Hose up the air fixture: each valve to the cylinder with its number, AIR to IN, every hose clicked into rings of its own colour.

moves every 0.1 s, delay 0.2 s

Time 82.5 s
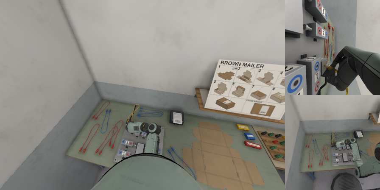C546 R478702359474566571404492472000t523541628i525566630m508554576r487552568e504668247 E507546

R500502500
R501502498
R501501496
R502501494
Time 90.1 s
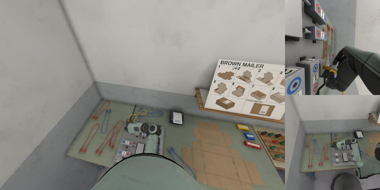C546 R479700357474565571404492472016t522532629i523581631m508552589r487549580e504668245 E507546

R502468483499500500500
R485472484493498497500
R466480488488497494500
R456490491485496493500
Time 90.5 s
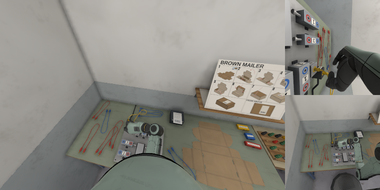C546 R479688351474566570404492472016t522532629i523581631m508552589r487549580e503668242 E507546

R453497492483496493500
R452502491482497493500
R452506489482498493500
R454511488481499493500
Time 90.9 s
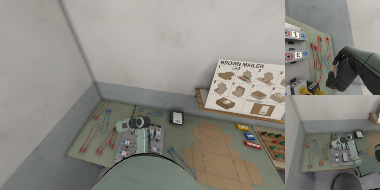C546 R460685345480583551405496469016t522532629i523581631m508552590r487549580e504668249 E507546

R457517487480500493500
R464525485479501493500
R473531482479502494500
R485531482481503494500
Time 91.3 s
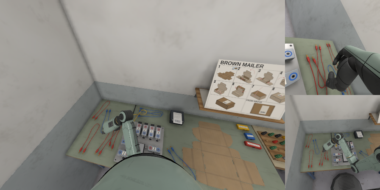C546 R441691339491596525405499469016t522532629i523581631m508552590r487549580e499667261 E507546

R495528484484503495500
R502522487489502497500
R504515491493502498500
R503508495496501499500
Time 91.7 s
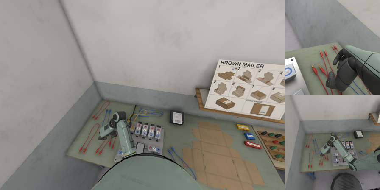C546 R436704330501600498404500473016t522532629i523581631m508552590r487549580e495666266 E507546

hold
hold
hold
R497506501495500499500
R494513501490499498500
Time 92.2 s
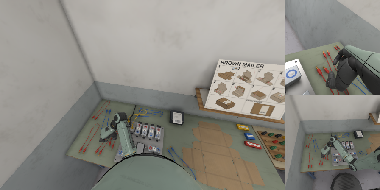C546 R437707328502600493403500474016t522532629i523581631m508552590r487549580e495666266 E507546

R493518502487499497500
R494520502486499496500
R495517500488499497500
R497512499492500498500
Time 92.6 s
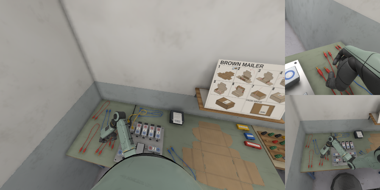C546 R436711328504598483404500474016t522532629i523581631m508552590r487549580e492664273 E507546

R499511499496500499500
R500512500
R500512500
R500509500
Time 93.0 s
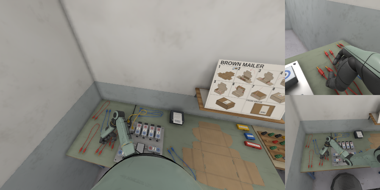C546 R434719327509594467404499473016t522532629i523581631m508552590r487549580e489661280 E507546

R500506500
R500504500
hold
hold
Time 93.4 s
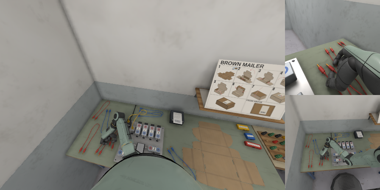C546 R434723327509594467404499473016t522532629i523581631m508552590r487549580e489661280 E507546

hold
Rt500502500i500498500
Rt500505500i500495500
hold
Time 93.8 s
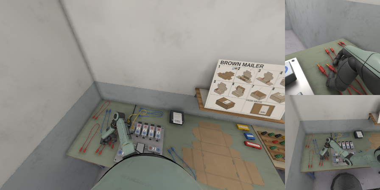C546 R434723327508594467404499473016t522532629i523581630m508552590r487549580e489661280 E507546

R501501500500500499500i500495501
Rt500502500i501496501
Ri501495500
Rt500502500i501495500
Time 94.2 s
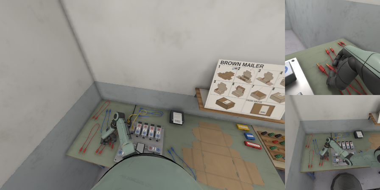C546 R434723327509594467404499473009t522536629i523576630m508552590r487549580e489661280 E507546

Rt500503500i500495500
Ri500495500
Rt500503499i500495500
Rt500501499i500499500
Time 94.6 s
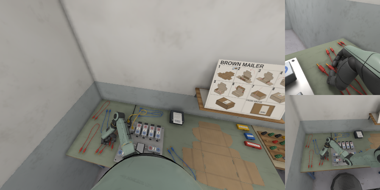C546 R434723327509594467404500473005t522538629i525571630m508552590r487549580e489661280 E507546

Rt500504498i501496498m500500498r500500498
Rt500507497i501493497m500499496r500500496
Rt501508497i501493497
Ri501493497m500500496r500500497
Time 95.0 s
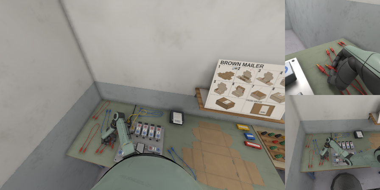C546 R434723327509594467404500473001t522540628i525568630m508552589r487549579e489661280 E507546

Rm500500496r500500497
Rt501507497m500500496r500500497
Rm500500496r500500497
Rm500500496r500501497
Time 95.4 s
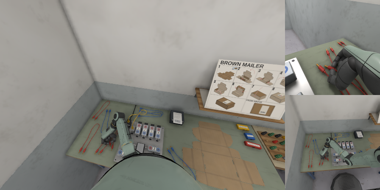C546 R434723327509594467404500473000t522542628i525567630m508552584r487549575e489661280 E507546

R500500500
R500491500t501507497m500501497r500501497
R500480500501501500500
R500472499504504497500i501492496m500501498r500501498
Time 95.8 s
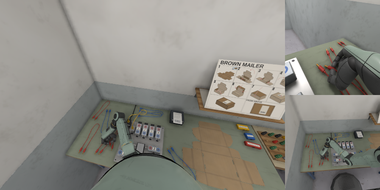C546 R434723327509594467404500473000t522542628i525567630m508552579r487550571e489661280 E507546

R501470496507507494500
R502471494510509493500
R503473493511512492500
R504473493512513491500
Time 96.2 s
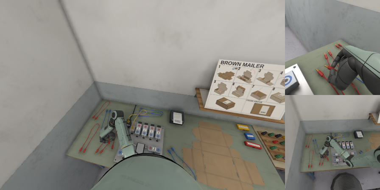C546 R434712327511596473402505479000t522542628i525567631m508553576r487551568e490663275 E507546

R507472492514514490500
R509472490515516491500
R512474488515516491500
R515476487515516491500
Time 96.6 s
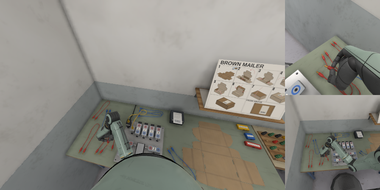C546 R437700324521597489402521501000t522542628i525567631m508553576r487551568e493666264 E507546

R517479488516516492500
R519483488516516492500
R521487487515516492500
R523491486515516492500
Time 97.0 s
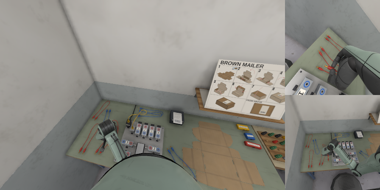C546 R443690321530595504408528528000t522542628i525567631m508553576r487551568e498668252 E507546

R524495486516517492500
R525498487516517493500
R527500487516516493500
R528503487517515492500
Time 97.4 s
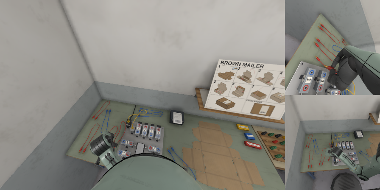C546 R454684314545587518425526561000t522542628i525567631m508553576r487551568e508668241 E507546

R529505487517515492500
R529509488517515493500
R529515488517515493500
R523523491514511495500
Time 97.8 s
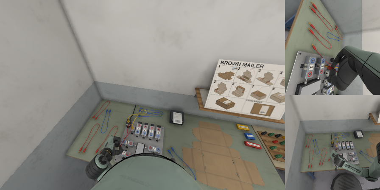C546 R467684309559576526445514582000t522542628i525567631m508553576r487551568e523666234 E507546

R512529496508506497500
R504529499
R501524499
R500515499
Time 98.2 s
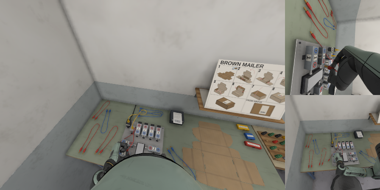C546 R477693306569566531460499591000t522542628i525567631m508553576r487551568e534663235 E507546

R500506500
hold
hold
hold
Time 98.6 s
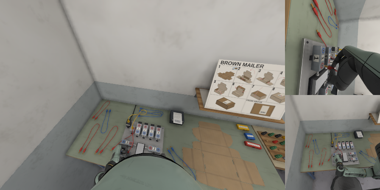C546 R478700305569566530460500592000t522542628i525567631m508553576r487551568e535663234 E507546

hold
hold
hold
hold
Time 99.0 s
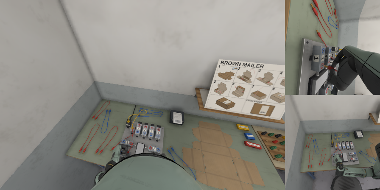C546 R478700305569566530460500592000t522542628i525567631m508553576r487551568e535663234 E507546

R502502501
R504505503501500500500
R503506502
R501506500
R500505500
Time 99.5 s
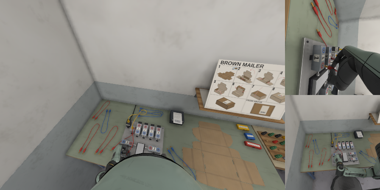C546 R479701306569566530460499592000t522542628i525567631m508553576r487551568e535663234 E507546

R499504500
R500503501
R501502502
R500502501
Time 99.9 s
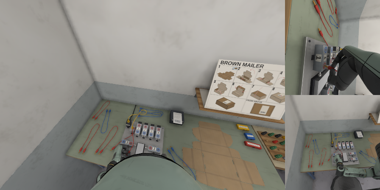C546 R479703306569566531460499592000t522542628i525567631m508553576r487551568e535663233 E507546

R499502499
R497501498
R495501497
R494501497
